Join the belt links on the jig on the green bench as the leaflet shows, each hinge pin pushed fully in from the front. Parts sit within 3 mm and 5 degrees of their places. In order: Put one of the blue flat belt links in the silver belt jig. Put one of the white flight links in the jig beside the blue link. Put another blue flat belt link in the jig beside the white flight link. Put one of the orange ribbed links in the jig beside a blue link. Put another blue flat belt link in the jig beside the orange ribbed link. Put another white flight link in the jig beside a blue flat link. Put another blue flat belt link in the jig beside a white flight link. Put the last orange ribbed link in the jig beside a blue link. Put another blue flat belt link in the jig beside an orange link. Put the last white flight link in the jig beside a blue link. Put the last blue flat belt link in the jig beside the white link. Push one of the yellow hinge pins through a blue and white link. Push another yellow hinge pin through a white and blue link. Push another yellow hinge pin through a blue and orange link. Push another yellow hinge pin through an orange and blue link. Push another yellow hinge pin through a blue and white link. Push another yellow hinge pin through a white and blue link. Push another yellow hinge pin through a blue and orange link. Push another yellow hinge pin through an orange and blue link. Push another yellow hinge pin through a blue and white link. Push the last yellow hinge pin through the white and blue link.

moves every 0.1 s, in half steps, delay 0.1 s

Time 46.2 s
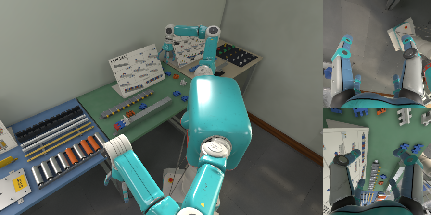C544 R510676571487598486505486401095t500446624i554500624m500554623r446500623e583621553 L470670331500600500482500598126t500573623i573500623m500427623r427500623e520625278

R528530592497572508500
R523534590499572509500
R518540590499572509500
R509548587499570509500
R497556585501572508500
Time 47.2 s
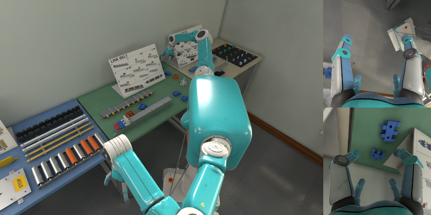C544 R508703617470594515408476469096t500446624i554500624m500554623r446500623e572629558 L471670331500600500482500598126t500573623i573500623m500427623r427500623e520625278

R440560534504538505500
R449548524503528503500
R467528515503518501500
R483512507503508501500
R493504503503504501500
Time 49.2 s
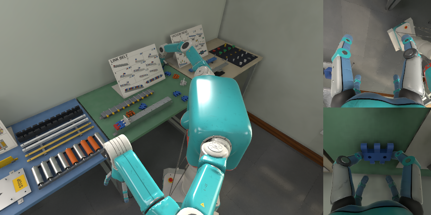C544 R492724627473593527404473496073t500452624i547500624m500538623r462500623e549650560 L470670331500600500482500598126t500573623i573500623m500427623r427500623e520625278

Rt500506499i491500499m500493498r507500498
Rt500521497i472500494m500480492r520500492
Rt500508499i495500499m500496500r504500500
Rt500506499i492500499m500494499r505500499
Rt500518498i476500495m500486495r514500495
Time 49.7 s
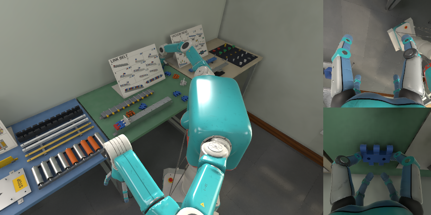C544 R492724627473593527404473496056t500453623i544500623m500522621r478500620e549650560 L470670331500600500482500598126t500573623i573500623m500427623r427500623e520625278

Rt500528493i460500485m500471482r528500483
Rt500530492i458500484m500473483r527500483
Rm500485490r515500490
Ri461500485m500491495r509500495
hold
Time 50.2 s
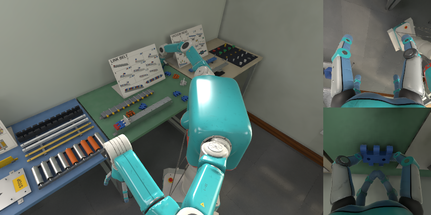C544 R492724627473593527404473496038t500454623i541500623m500505613r494500613e549650560 L470670331500600500482500598126t500573623i573500623m500427623r427500623e520625278

R503498501
hold
hold
hold
R500482500
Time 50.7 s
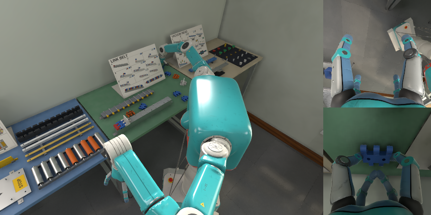C544 R493724627473593527404473496038t500454623i541500623m500505613r494500614e549650560 L470670331500600500482500598126t500573623i573500623m500427623r427500623e520625278

R502464499
R515440494
R528422485500502500500
R546414469500504500500
R552418452500506500500
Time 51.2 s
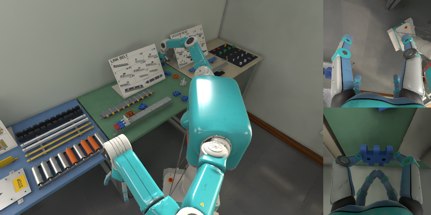C544 R497711625474593527404474497038t500454623i541500623m500505613r494500614e556642560 L470670331500600500482500598126t500573623i573500623m500427623r427500623e520625278

R547428434500510500500
R537438419500512500500
R521446406500514500500
R508454400500518500500e553472481
R496462396499520498500
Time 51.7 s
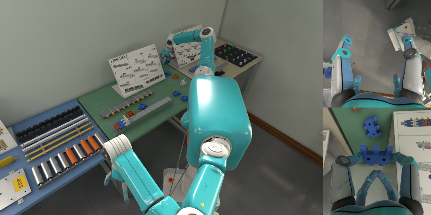C544 R507695604477593530404474508038t500454623i541500623m500505613r494500614e577625556 L471670331500600500482500598126t500573623i573500623m500427623r427500623e520625278

R487468396500522500500
R481472393500524500500
R477476393498526501500
R471480393498526501500
R468482397498526501500
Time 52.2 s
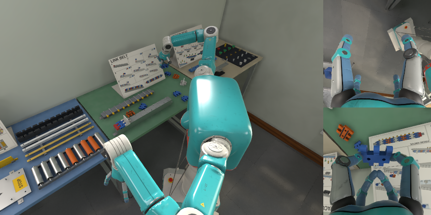C544 R503688575484593534408474528038t500454623i541500623m500505613r494500614e581622554 L471670331500600500482500598126t500573623i573500623m500427623r427500623e520625278

R465486396498528501500
R464488394498530501500
R464490392498530501500
R462492394497530499500
R462494394497530499500
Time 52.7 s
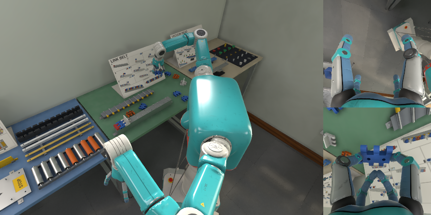C544 R494685547494593536418475551038t500454623i541500623m500505613r494500614e564628558 L470670331500600500482500598126t500573623i573500623m500427623r427500623e520625278

R461496395498530501500e385528485
R461498395498530501500i461499485r510500494
R461500395498532501500i461499485
R461504395497532499500i461499485e391508453
R461504395498532501500i461499485r510500493e398482439
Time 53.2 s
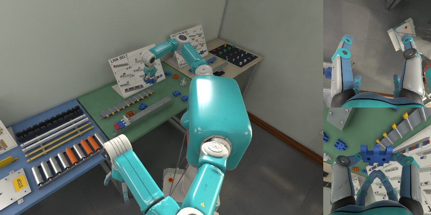C544 R483685519504594535435476572038t500454623i541500623m500505614r494500614e534636553 L470670331500600500482500598126t500573623i573500623m500427623r427500623e520625278

R461504395498534501500i461499485e407468429
R461508395498534501500i461498485e413470421
R462512399498534501500i461498485e422486421
R462516399498534501500i461498485e425506420
R464520398498534501500i461498485e431516418
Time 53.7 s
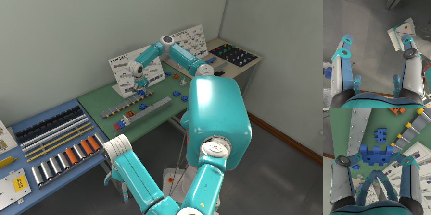C544 R472688492515594531460477589038t500454623i541500623m500505614r494500614e509631534 L470670331500600500482500598126t500573623i573500623m500427623r427500623e520626278

R465524400498534501500i461498485
R465532402498534501500i461498485
R467540406498532501500i461498485
R472550419498528501500i461498485
R479558435498524501500i461498485
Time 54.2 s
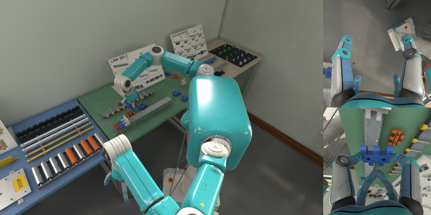C544 R462697466524594524489478597038t500454623i541500623m500505614r494500614e493637512 L470670331500600500482500598126t500573623i573500623m500427623r427500623e520625278

R489552461498516501500i461498485
R496538484i461498485
R501518497i461498485
R502504499i461498485
R502496499501500502500i461498485
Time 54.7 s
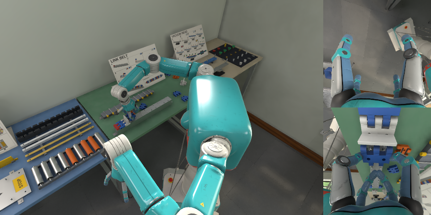C544 R460707458526594521499479598038t500454623i541500623m500505614r494500614e489645503 L470670331500600500482500598126t500573623i573500623m500427623r427500623e520625278

Ri461498485
Ri461498485
R501498502i461498485
R501502502i461498485
R501506504498502501500i461498485
